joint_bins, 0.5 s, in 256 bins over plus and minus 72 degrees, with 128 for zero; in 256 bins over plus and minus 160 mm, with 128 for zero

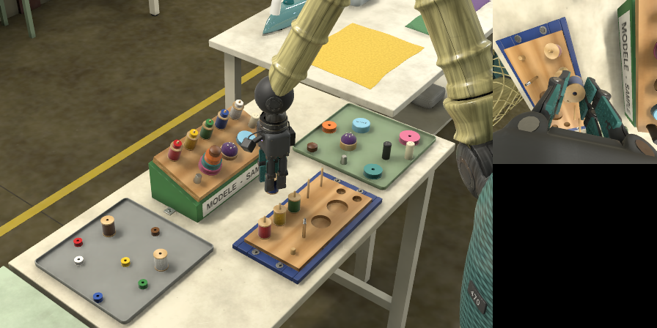R joints 165 26 -35 131 -29 -25 -20, 433 -542 137, 0 0 -100, 10 -99 0, 28. Torso joints 658. Base. Camera 794 785 1204, -18 -78 -60, -98 22 0

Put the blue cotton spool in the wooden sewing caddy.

135 127 106 135 135 135 104 2 128 128 128 128
